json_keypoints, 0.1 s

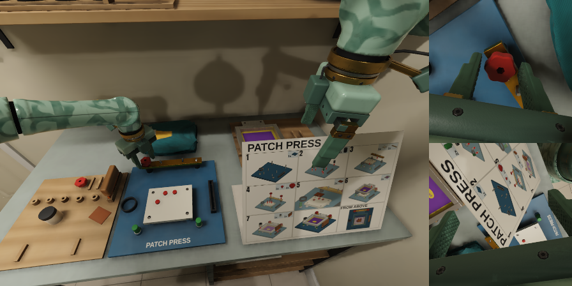R 397 -186 325, 0 0 -100, -99 17 0, 110. L 534 256 76, 0 1 -100, 82 -58 0, 46. Base. Camera 150 2 551, 71 1 -71, 2 -100 0
{"right": {"points": [396.2, -185.5, 444.7, 460.6, -196.8, 324.8, 332.4, -174.9, 324.5]}, "left": {"points": [533.3, 254.7, 195.7, 560.5, 237.2, 75.5, 506.9, 275.0, 75.8]}, "base": [0.0, 0.0, 0.000]}

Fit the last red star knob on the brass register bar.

{"right": {"points": [396.1, -185.5, 444.7, 460.5, -196.8, 324.8, 332.3, -175.0, 324.5]}, "left": {"points": [533.9, 254.7, 195.1, 551.5, 243.9, 75.0, 516.8, 268.4, 75.2]}}
